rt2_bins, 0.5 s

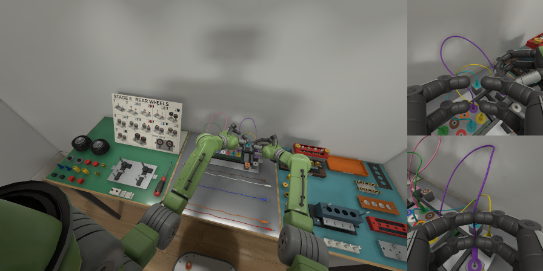R 693 -150 965, 71 53 -47, 60 -80 0, 0, tips 18 -7 131, 18 5 131, -18 6 131, -18 -8 131. L 661 -56 1027, 68 -56 -47, -63 -77 0, 12, tips 18 14 131, 18 -14 131, -18 -14 130, -18 14 131. Base. Camera 110 16 1633, 65 14 -75, 21 -98 0

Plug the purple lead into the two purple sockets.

0 128 129 126 128 128 128 255 128 128 128 128 128 128 128 128 128 128 128 128 127 129 132 128 128 128 231 128 128 128 128 128 128 128 128 128 128 128 128 128 128 128
